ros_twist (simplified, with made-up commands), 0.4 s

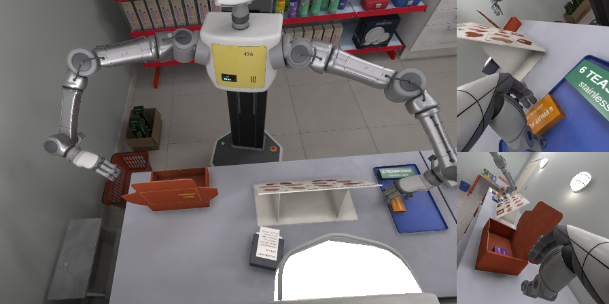R 581 -477 975, 11 41 -91, 23 88 42, 39, tips 14 23 134, 25 78 135, 7 79 135, -11 79 131. L 457 711 833, 20 3 -98, -19 98 -1, 61, tips 12 -12 134, 25 -90 135, 7 -89 135, -11 -90 132. Base. Camera 952 155 1886, -50 -15 -85, -17 98 -7

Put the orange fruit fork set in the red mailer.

right_twist: {linear: {x: 0.001, y: 0.000, z: -0.001}, angular: {x: 0.00, y: 0.00, z: 0.00}}
right_gripper: {position: 0.039}
right_thumb: {thumb_x: 0.000, thumb_y: 0.000, thumb_z: 0.000}
right_index: {index_x: 0.000, index_y: 0.000, index_z: 0.000}
right_middle: {middle_x: 0.000, middle_y: 0.000, middle_z: 0.000}
right_ring: {ring_x: 0.000, ring_y: 0.000, ring_z: 0.000}
left_twist: {linear: {x: -0.007, y: 0.040, z: -0.009}, angular: {x: 0.00, y: 0.00, z: 0.00}}
left_gripper: {position: 0.062}
left_thumb: {thumb_x: 0.000, thumb_y: 0.000, thumb_z: 0.000}
left_index: {index_x: 0.000, index_y: 0.003, index_z: 0.000}
left_middle: {middle_x: 0.000, middle_y: 0.000, middle_z: 0.000}
left_ring: {ring_x: 0.000, ring_y: 0.000, ring_z: 0.000}
cmd_vel: {linear: {x: 0.000, y: 0.000}, angular: {z: 0.000}}
